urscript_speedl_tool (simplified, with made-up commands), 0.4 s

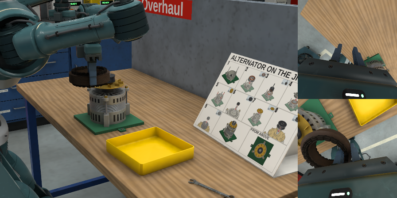R -177 334 1208, 1 100 -2, 29 -2 -96, 21. L -380 289 1760, 0 100 -1, 94 0 -35, 34. Base. Camera 547, 0 31 95, 100 -1 0

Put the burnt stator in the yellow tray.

right: speedl(in_tool([0.097, 0.197, 0.067, 0.00, 0.00, 0.00]), a=5)
right: rq_move(254)
left: speedl(in_tool([0.000, 0.000, 0.000, 0.00, 0.00, 0.00]), a=5)
left: rq_move(177)
set_base([0.000, 0.000, 0.000])
